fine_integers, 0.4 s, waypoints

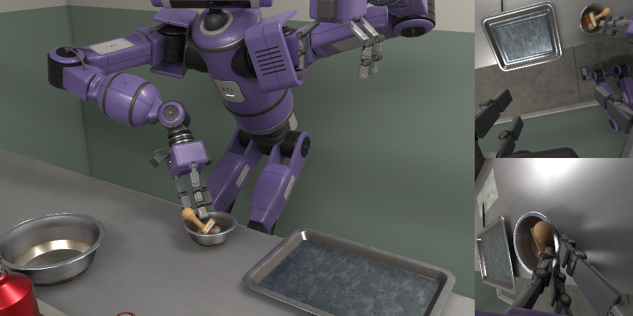R 508 214 787, 31 54 -78, -39 -68 -62, 4. L 386 480 1129, 0 0 -100, 0 -100 0, 128. Camera 1355 901 1366, -76 -52 -38, -56 83 -1
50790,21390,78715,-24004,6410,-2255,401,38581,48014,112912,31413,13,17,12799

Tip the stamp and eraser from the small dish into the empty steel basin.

50858,21315,79914,-23980,6400,-2271,45,38579,48008,112913,31413,11,18,12800
